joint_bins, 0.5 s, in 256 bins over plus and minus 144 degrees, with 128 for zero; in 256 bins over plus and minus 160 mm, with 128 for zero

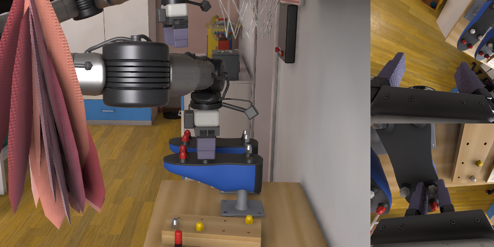R joints 91 19 -100 85 92 -80 -107, 566 -46 153, 0 0 -100, -12 -99 0, 22. L joints 111 50 -96 94 104 -97 -129, 545 297 362, 5 -4 -100, 13 -99 4, 94. Torso joints 239. Camera 375 -1044 500, 14 95 -27, 99 -15 -1

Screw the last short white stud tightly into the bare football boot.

128 128 128 128 128 128 99 60 128 128 128 128 128 128 128 255 128
